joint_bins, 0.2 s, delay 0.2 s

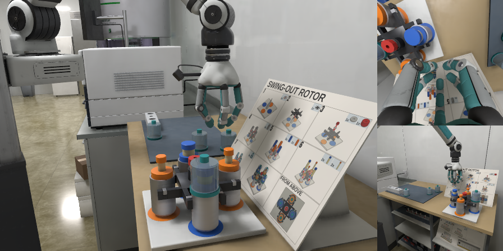R joints 56 42 93 -2 44 -51, 379 -490 183, -1 -3 -100, 100 -6 -1, 30, tips 0 -23 147, 22 -7 146, 13 19 147, -14 18 147, -23 -8 146. Torso joints 839. Base. Camera -86 -1059 376, 53 80 -27, 83 -56 -3

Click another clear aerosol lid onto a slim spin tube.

112 131 129 130 124 143 50 128 128 128 128 128 128 128 128 128 128 128 128 128 128 128 128 128 128 128
